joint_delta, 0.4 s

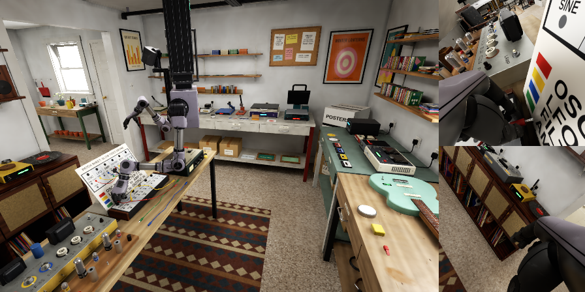R joints 27 25 129 -153 115 -163, 460 -220 1172, 0 0 -100, 100 0 0, 96, tips 15 -12 123, 26 105 124, 5 106 125, -16 106 122, -40 102 103. L joints 0 3 96 -30 -79 81, 448 375 885, 16 -7 -98, -24 -97 3, 0, tips 15 -37 125, 21 -57 127, 5 -43 74, -11 -40 66, -27 -38 59. Torso joints 724. Base. Camera -82 1519 1678, -9 -92 -38, -99 11 -3

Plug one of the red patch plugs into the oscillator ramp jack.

R500501500501500501500 L499499498502501500500t501492498i499510496m500500497r500500497l500500497 B500500500
